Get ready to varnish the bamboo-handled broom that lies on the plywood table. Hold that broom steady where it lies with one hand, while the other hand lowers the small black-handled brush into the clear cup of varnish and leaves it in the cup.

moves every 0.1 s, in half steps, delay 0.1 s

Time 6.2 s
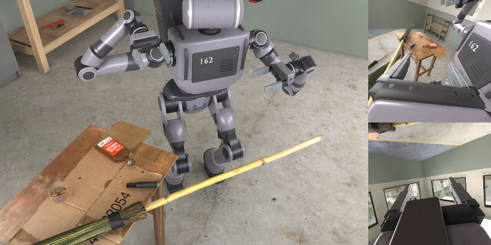C540 R477651510545542421586503551094e401678546 L577687537407521469467495594094e637731598

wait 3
Re506504489 Le500500500
hold
Re510506481 Le500500500
Re512508477
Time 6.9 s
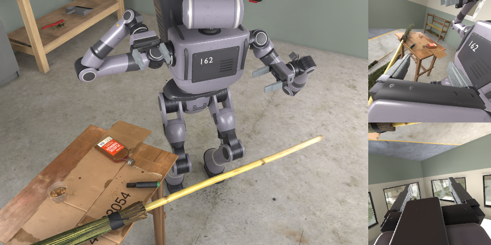C540 R477651510545542421586503551094e402679545 L577687537407521469467494594094e637731598

Re516510470
Re522510462 Le500500500
R498502499500500500464e529512454 L500502500500500500474
R499508486502504501500e520514467 L499506493499500497500
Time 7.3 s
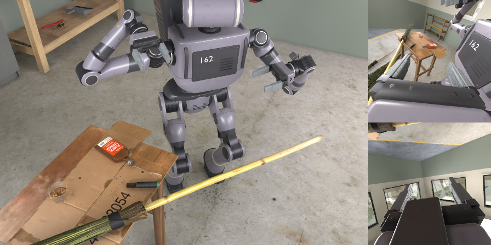C540 R477651510545543422586503551094e406680538 L577687537407521469467495594094e637731599

R495520470505508503500e516516479 L498508487498498495500
R495540445507516504500 L496518478498496492500
R496558423511522506500 L496526469497494489500
R492568412513528505500 L496532464496494486500
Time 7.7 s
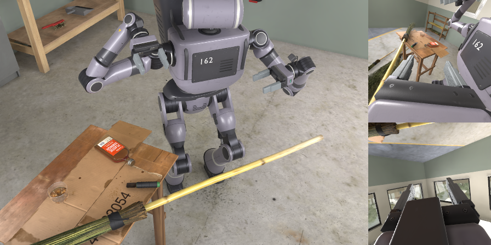C540 R477656503540546420589503546068e410685532 L577689535409524468466497594068e637731597

R492570409513530505500 L497534462497494485500
R491570411514532503500 L497534462499492486500
R488572412514536503500e517518482 L497532462499492486500
R487570418513538500500e529528470 L496532464496494486500
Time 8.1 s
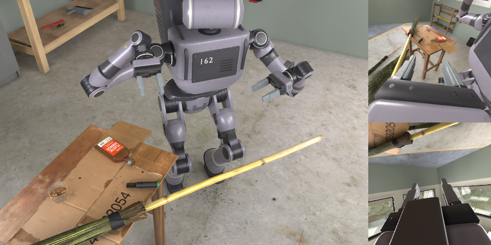C540 R475671485521555419596502526058e411689531 L576696527413533463461503592068e637730595

R489570424512538499500 L496532461496494486500
R489568431512538499500 L495532463499494486500
R489566435512540499500 L496532464499494486500
R490562442510540498500 L496532464499496486500
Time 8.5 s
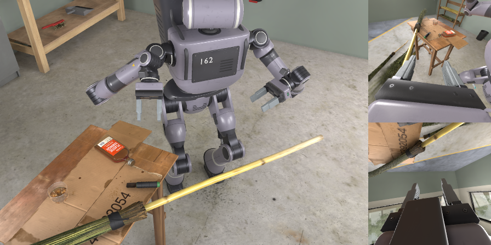C540 R472686468499563422600502499058e417695525 L575703519419541458458509590068e636730592

R492560451510538498500 L497532462499496486500
R493556458509538496500 L497532462499494486500
R495554463509540496500 L496532464500494487500
R495552470506540497500 L496532464501496485500
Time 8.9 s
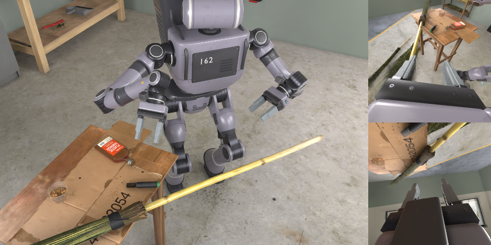C540 R470699458478569431596501471058e426700519 L574710511425548455456515589068e635729588

R497552476506540497500e531500480 L498532465501496485500
R500550482506540497500e520474479 L498532465500496487500
R503546486505538496500e516462479 L496530464500496487500
R503544490505538496500e518464480 L496532464501496485500
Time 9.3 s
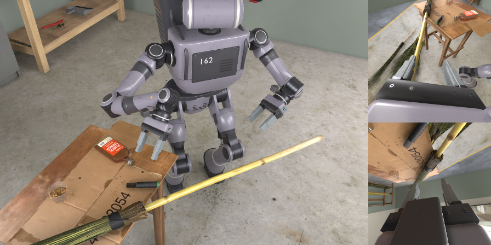C540 R469710452461573443583501444058e433700514 L573717503432556453456519588068e633727584

R506544494505540496500e526464477 L496532464501496485500
R510542498504540497500e527462478 L498532465500496487500
R510540503502540496500e532464478 L498532465502496488500
R512538507502540496500e535472480 L498532465503496486500
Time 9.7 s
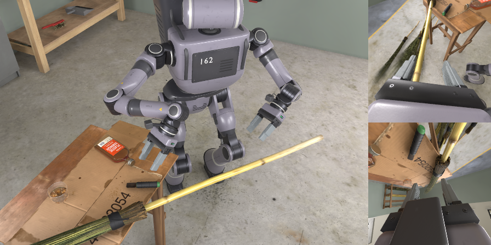C540 R471720451448575459563501423058e438692510 L572723495439563452456523587068e630726579

R515538510502540496500e536478483 L496532464503496486500
R518536512501540498500e543480482 L496530464502498488500
R519534515501540498500e545482483 L496530464504498488500
R522534518501538498500e541486488 L498530465504496488500
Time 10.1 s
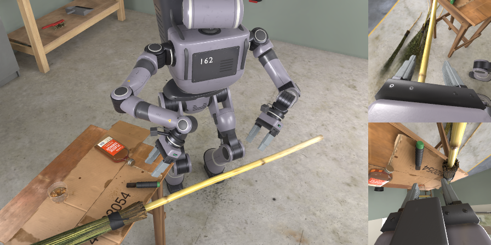C540 R473728453440576476538500407058e446687505 L572730488447570452456526586068e626724574

R522532518501536498500e542492489 L496530469504498488500
R520524518500530500500e536494492 L498524474503498490500
R516516513500522500500e525494495 L499518481502498492500
R510508507500512500500e515496497 L498508490
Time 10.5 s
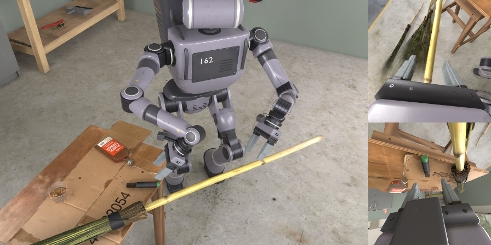C540 R478734456436576492512500401058e455685503 L571736481454575453457527586068e622722569

R504504502e508494498 L500504496
R502502501501502498500
hold
hold
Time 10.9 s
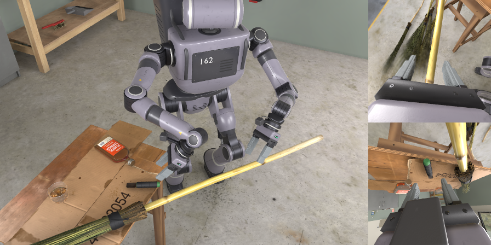C540 R479735457436577496506500400058e457684502 L571738479455576453457528586068e622721567

R489520499e496500500 L490518497
R477540497e487498502 L477540492
R465560493e485500503 L465560486
R463568494e487512502 L461564479
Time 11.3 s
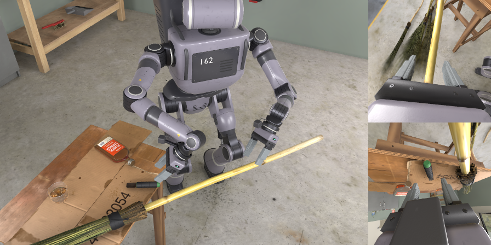C540 R477740457436577496506500400058e456684503 L569742479455576453457527586068e620723567

R467562494e492518502 L467556478
R477548497 L477540479
R487530500 L488524484
R491520500 L491516491
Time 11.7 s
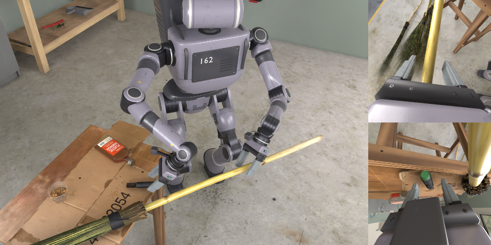C540 R470752456436577496506500400058e454686503 L562753474455576453457528586068e613725566

L496506495
R498502499 L498502499
hold
R500500500500500500460 L500500500501500498460
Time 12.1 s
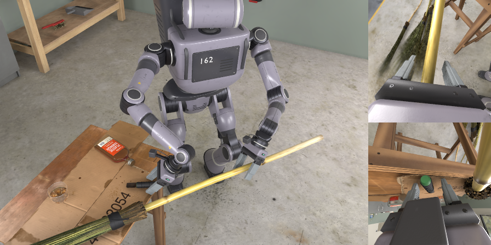C540 R469755456436577496507500400058e453688504 L560755473455576453457528586068e611725565

R500500500500500500460 L500500500501500498460
R500500500500500500460 L500500500500500500460
hold
hold
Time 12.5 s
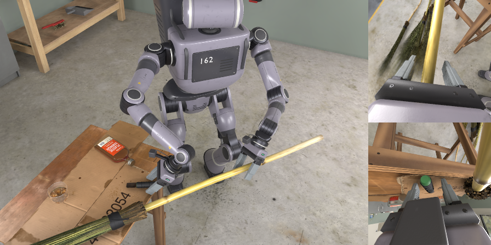C540 R469755456436577496507500400050e453688504 L560755473456577454457528586063e611725565

R500500500500500500465 L500498500500500500460
L500500500500500500490
L500500500500500500490
L500500500500500500490
hold
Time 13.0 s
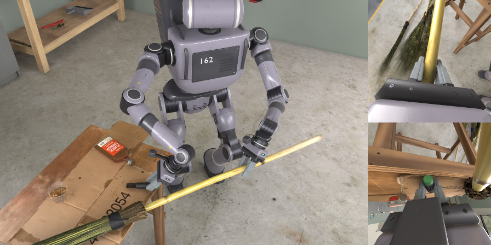C540 R469755456436577496507500400024e453688504 L560755473456577454457528586029e611725565

hold
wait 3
R496490500496502500500
R488480498491508500500
R480468496480516499500
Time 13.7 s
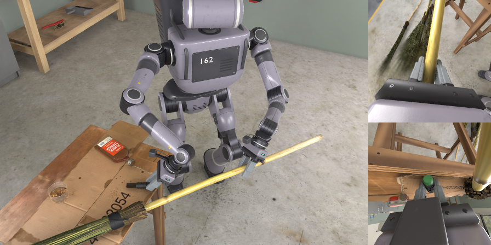C540 R468754456436577495506499400024e453687504 L560755473456577454457528586029e611725565

R476458494474520498500
R470454493470524497500
R468456492470526497500
R468460492471524496500
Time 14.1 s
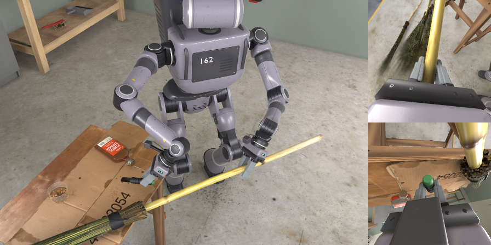C540 R463746455436576490492481402024e446684505 L560755473456577454457528586029e611725565

R466460491469524495500
R464460492469524495500
R462462491470524493500
R462464491470524493500
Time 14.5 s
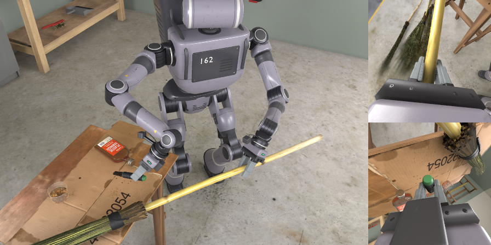C540 R456737453437576484474460412024e438681508 L560755473456577454457528586029e611725565

R460468490471524491500
R458470489471524491500
R457472491471524491500
R456472490472524489500
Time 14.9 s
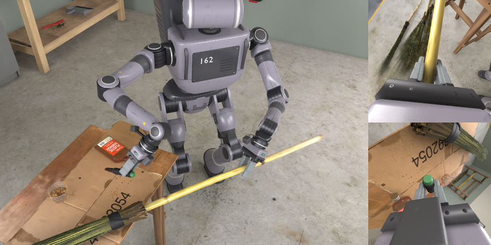C540 R447730451438576478457444429024e430679513 L560755473456577454457528586029e611725565

R454476489470524489500e466490525
R454478489470524489500
R454480489471524487500
R451482490474522486500
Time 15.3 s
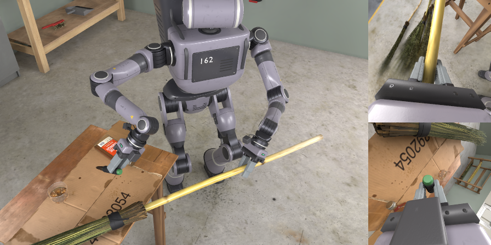C540 R437725449440575472441435452024e423677518 L560755473456577454457528586029e611725565

R451486490472522485500
R451488490472524485500
R449488489472524485500
R449490489473524483500
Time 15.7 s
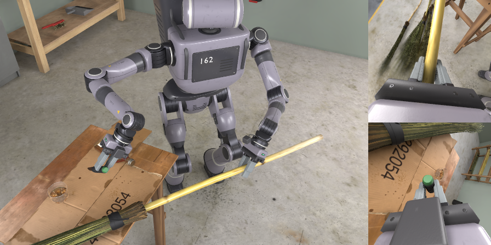C540 R427722447443575466428434477024e416678524 L560755473456577454457528586029e611725565

R449494489473522483500
R450494487473522483500
R450494487474524481500
R451494490475524480500
